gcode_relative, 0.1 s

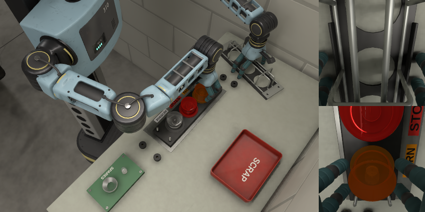R 472 28 58, 0 0 -100, -95 31 0, 56, tips 19 -36 131, 19 36 131, -19 36 131, -19 -36 131. L 597 233 15, 0 0 -100, -55 -84 0, 107, tips 19 62 131, 19 -62 131, -19 -62 131, -19 62 131. Base. Camera 596 -530 927, -24 44 -87, 91 40 -5

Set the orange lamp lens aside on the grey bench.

T1 G91 G1 X0.0 Y0.0 Z0.0 A0.0 B0.0 C0.0 S46.0
T1 M100 (thumb) 0.0 0.9 0.0
T2 G91 G1 X0.0 Y0.0 Z0.0 A0.0 B0.0 C0.0 S107.5
